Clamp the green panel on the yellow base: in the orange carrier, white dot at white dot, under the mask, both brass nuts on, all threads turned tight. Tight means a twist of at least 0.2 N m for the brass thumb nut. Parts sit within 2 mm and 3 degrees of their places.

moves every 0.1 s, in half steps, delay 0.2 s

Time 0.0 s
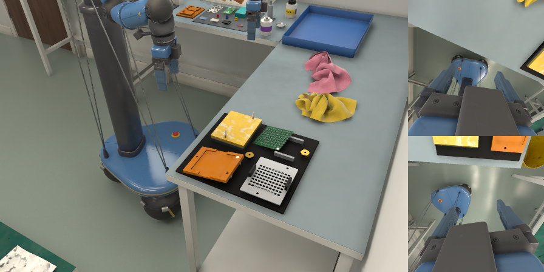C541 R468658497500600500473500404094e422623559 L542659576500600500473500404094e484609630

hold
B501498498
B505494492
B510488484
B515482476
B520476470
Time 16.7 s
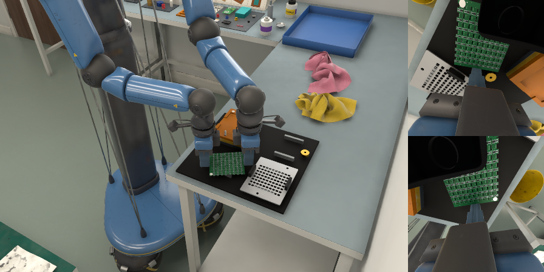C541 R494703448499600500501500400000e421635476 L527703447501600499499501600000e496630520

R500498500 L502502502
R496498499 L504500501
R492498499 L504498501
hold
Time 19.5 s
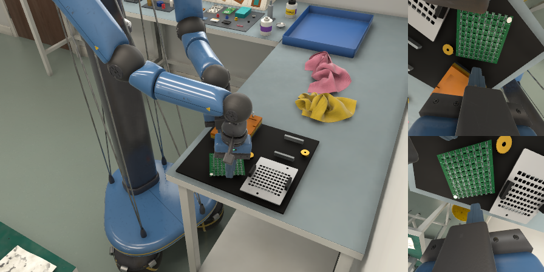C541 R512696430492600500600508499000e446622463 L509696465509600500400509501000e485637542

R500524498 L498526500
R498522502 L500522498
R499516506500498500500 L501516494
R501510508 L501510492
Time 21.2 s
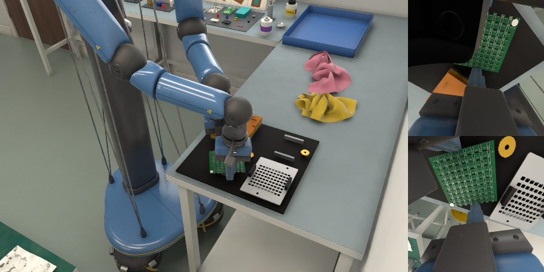C541 R512699432491600499600509500000e446622464 L509700463508600501400508500000e486637540

R479486549504556501500 L541482531496558499500
R478500560504564501500 L545494532498566500500
R479502564502566500500 L544498528498566500500
R481500569502568500500 L542498522498566500500
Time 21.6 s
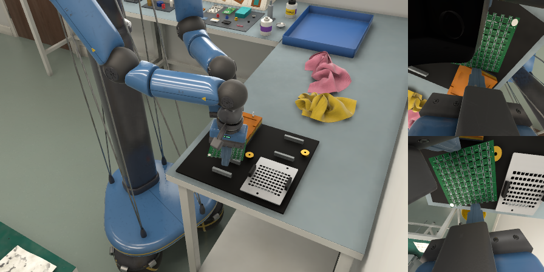C541 R509690438492600501596508472000e440627468 L515691469508600498405508529000e485637545

R484500571504568499500 L539496519498566498500
R488500574504566499500 L535496517496568501500
R493498578502566500500 L531498516498568500500
R497498581502566498500 L526500514498568500500
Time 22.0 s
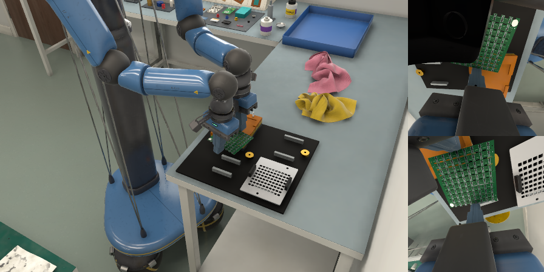C541 R505691451494600505569508429000e433631474 L525691475506600495430508571000e485638549

R501498581502566498500 L522500511498568500500
R505498582502566498500 L518500510498566500500
R511496581502568498500 L514500510500566502500
R516496583501568496500 L508500513500568502500
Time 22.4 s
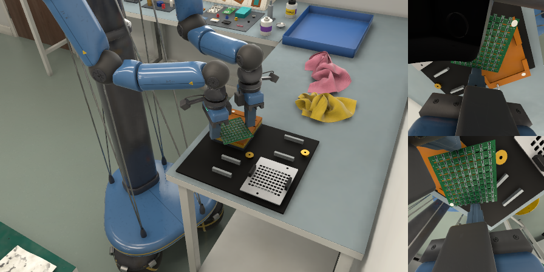C541 R502691468496600507527508404000e426634479 L532691478503600492474508596000e486638549

R519498580501566496500 L504502514500568502500
R523504578501564496500 L500508512500564502500
R524512569502558498500 L498516512500558502500
R518524542502536498500 L495528509500536502500
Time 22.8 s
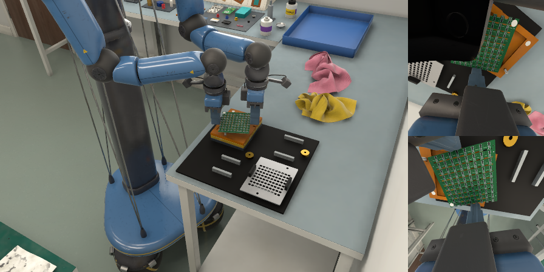C541 R504691485501600508477508403000e424635484 L535691481499600492523508597000e487637549

R510532513 L495536505
R504522499 L494524503
L496508503500502500500
R504498497500502498500 L496502503
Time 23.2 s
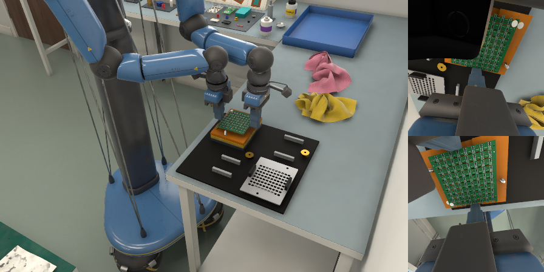C541 R507696495503600507451508413000e425634486 L535696482496600492549509587000e487637549

hold
hold
R506500501500502498500 L496502503
L496504503502502502500
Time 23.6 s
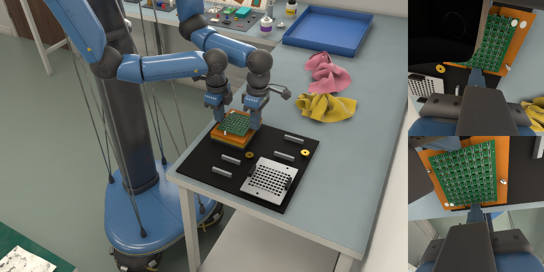C541 R507697495503600508451508413000e425634486 L535697482497600492549509587000e487637549

R506502499500502498500 L496506503
R504504499 L496506503500502502500
R504502499 L494506503
R504502497
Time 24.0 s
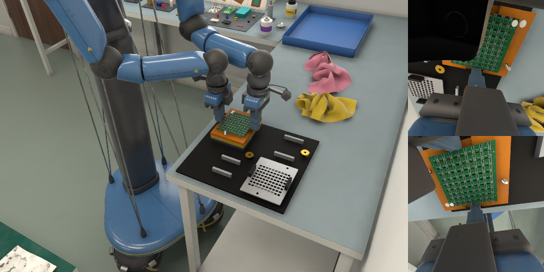C541 R507698495503600508450509414000e425634486 L535698482496600493550508586000e487637548

L497504505
R504500497
R502500500 L498502500
R498498502 L502500498
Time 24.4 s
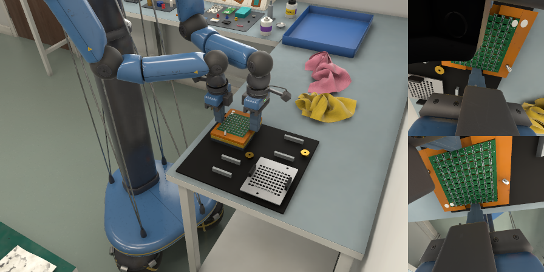C541 R507699495503600508450509414000e425634486 L535699482496600492550509586000e487637549

R494498503 L506498497
R492500503 L506498497
hold
hold
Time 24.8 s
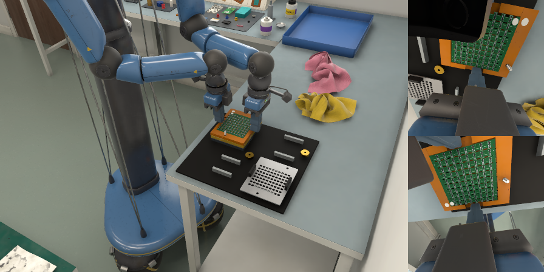C541 R507699496504600508450509414000e424634486 L536699482496600493550509586000e488637548

hold
R504500497 L498500502
R507500495 L495502505
R507500495 L495500505
R506500497 L495500505
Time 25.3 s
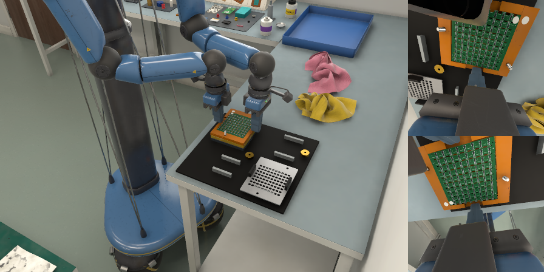C541 R506699496504600508450509414000e424634486 L536699482496600493550509586000e488637548

hold
hold
R504498497 L494500501
R501498496
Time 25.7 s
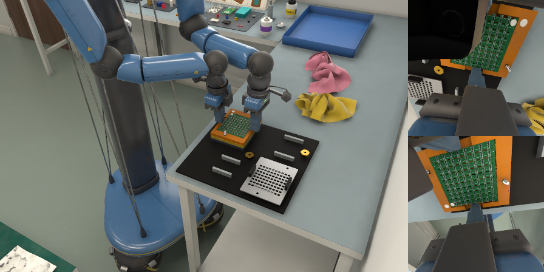C541 R507699495504600508450509414000e425634486 L535699482496600492550509586000e487637549

L494500501
hold
R502498500 L498500500
R500498500 L502502498
R496498503 L504500497
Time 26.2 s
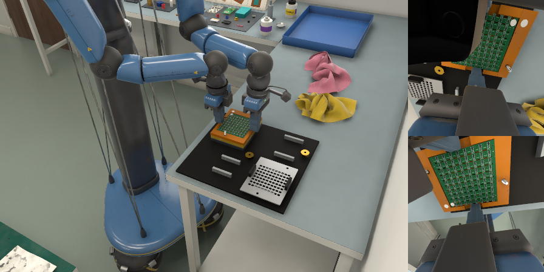C541 R507699495503600508450509414000e425634486 L535699482496600492550509586000e487637549

R494500503 L506498497
R496500503
hold
hold
